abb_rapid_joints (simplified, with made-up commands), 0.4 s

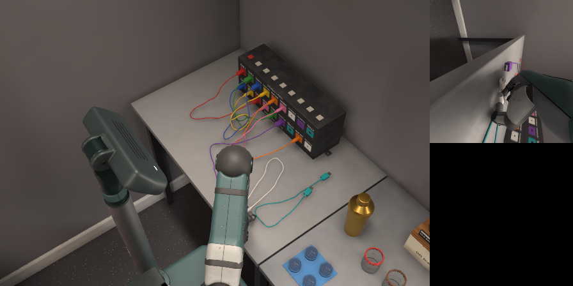R joints -47 52 138 -68 -62, 378 314 2, 74 3 -67, -4 100 0, 8, tips 17 31 106, 17 65 108, 6 43 74. Torso joints 697. Base. Camera -132 -382 1497, 30 54 -78, 83 -55 -6
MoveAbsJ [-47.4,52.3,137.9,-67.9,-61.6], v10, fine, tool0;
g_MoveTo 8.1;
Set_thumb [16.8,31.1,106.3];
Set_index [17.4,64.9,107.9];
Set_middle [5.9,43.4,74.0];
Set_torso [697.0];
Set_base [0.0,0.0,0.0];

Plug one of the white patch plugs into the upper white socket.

MoveAbsJ [-47.4,52.6,137.7,-67.9,-61.6], v10, fine, tool0;
g_MoveTo 2.6;
Set_thumb [17.8,32.7,106.3];
Set_index [18.6,57.8,108.1];
Set_middle [5.8,43.3,73.6];
